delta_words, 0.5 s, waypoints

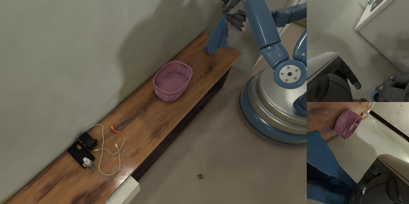R 440 759 1103, -75 6 66, -66 1 -75, 0, tips 22 55 178, 23 75 179, 9 64 89, -15 61 80, -31 59 72. L 407 706 1112, -18 96 23, -10 21 -97, 13, tips 22 -42 177, 22 -91 178, 9 -62 105, -14 -58 92, -30 -55 84. Camera 1038, 0 84 55, 100 1 0

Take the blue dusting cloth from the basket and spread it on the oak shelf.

R right 1t502527490i505473489m500500500r500501500l501499500 L left 1 tipaway 0 close 1t500500500i500500500m500500500r500500501l500500501
